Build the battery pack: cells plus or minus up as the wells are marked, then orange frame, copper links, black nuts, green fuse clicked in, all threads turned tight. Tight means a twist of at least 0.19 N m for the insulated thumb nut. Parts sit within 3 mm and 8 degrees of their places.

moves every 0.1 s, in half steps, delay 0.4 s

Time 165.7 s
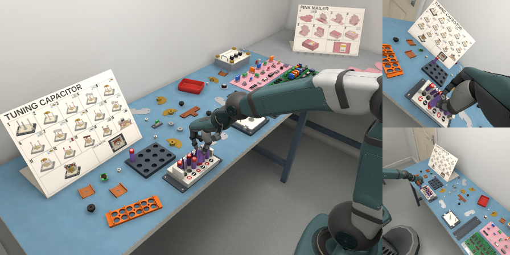C537 R511658433500600500424500566007t515530625i515560626m506544571e596567366

Rm500500497
Rt500509498m500500497
Rm500500497
hold
R495500505t501509498m500500497
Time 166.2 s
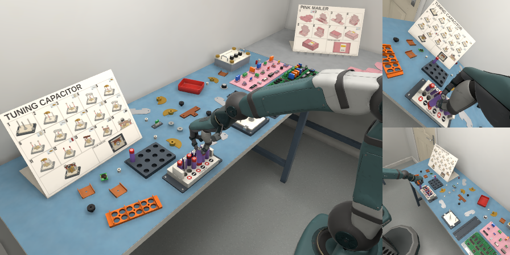C537 R511659433500600500424500565005t516531624i516560626m507544568e596567366

R484498515
R472502527
R462508535
R467528532
R480558518
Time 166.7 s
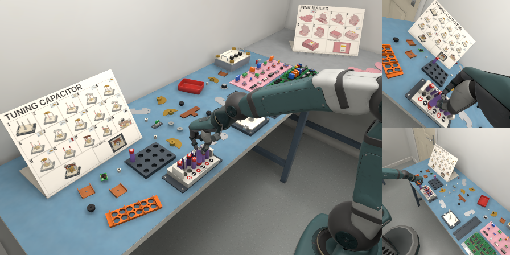C537 R511658434500600500424500565006t515531624i516560626m507544565e595567366

R492570507
R498566502
R502548500
R502528500
R502512500
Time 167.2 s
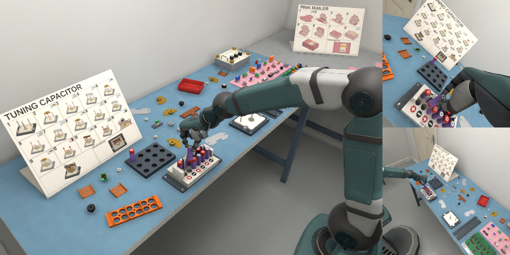C537 R503665441501600500424501566006t515531624i516560626m507544563e586569374

hold
hold
Rt501507498i501493498m500501500
Rt500502499i500498499m500501500
Rt500499500i500501500m500499500
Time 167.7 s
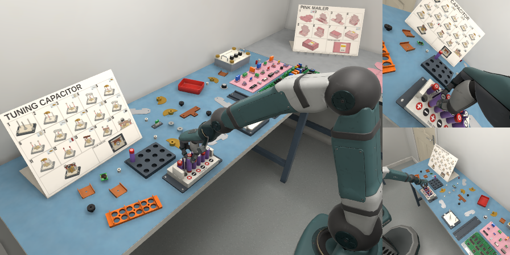C537 R503676441500600500424500566006t515531624i516560626m507544563e581571378

Rt500497500i500503500m500499500
Rt500495500i499505500
Rt500495500i499507500m500501504
Rt500498500i500507500m500499504
Ri500503500m499499508
Rt500501500m499500505
